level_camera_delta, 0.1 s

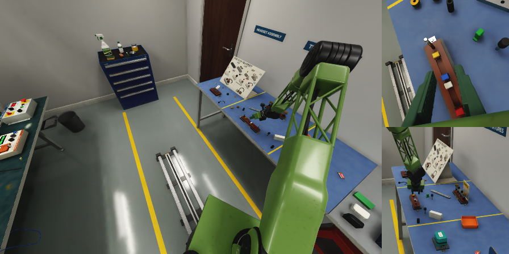R 539 820 806, -20 82 53, 96 5 29, 33. Base. Camera 892, 0 76 65, 100 0 0

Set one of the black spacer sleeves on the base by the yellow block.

R495492521493515495500 B500500500
